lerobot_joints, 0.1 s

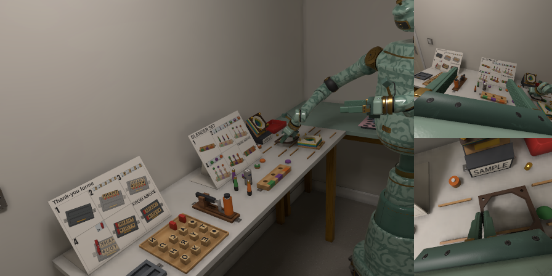R joints 34 56 -61 88 45 -79 -63, 469 -467 44, 37 -44 -82, -76 -65 0, 6. L joints 52 77 -56 136 14 -23 -108, 466 193 434, 79 -60 -7, -61 -79 -11, 110. Torso joints 470. Base. Camera 1123 1280 837, -11 -92 -37, -98 16 -12
{"right_j1.pos": 34.4, "right_j2.pos": 55.8, "right_j3.pos": -60.5, "right_j4.pos": 88.3, "right_j5.pos": 44.7, "right_j6.pos": -79.1, "right_j7.pos": -63.5, "right_grip.pos": 6, "left_j1.pos": 51.8, "left_j2.pos": 77.4, "left_j3.pos": -55.9, "left_j4.pos": 136.0, "left_j5.pos": 13.7, "left_j6.pos": -22.6, "left_j7.pos": -108.2, "left_grip.pos": 100, "t1.pos": 470.4, "forward.pos": 0.0, "left.pos": 0.0, "turn_left.pos": 0.0}

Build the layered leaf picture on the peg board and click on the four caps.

{"right_j1.pos": 35.7, "right_j2.pos": 60.0, "right_j3.pos": -60.6, "right_j4.pos": 96.6, "right_j5.pos": 48.9, "right_j6.pos": -85.1, "right_j7.pos": -60.1, "right_grip.pos": 3, "left_j1.pos": 51.6, "left_j2.pos": 77.4, "left_j3.pos": -55.8, "left_j4.pos": 136.0, "left_j5.pos": 13.5, "left_j6.pos": -22.6, "left_j7.pos": -108.0, "left_grip.pos": 100, "t1.pos": 470.9, "forward.pos": -0.2, "left.pos": -0.2, "turn_left.pos": 0.0}
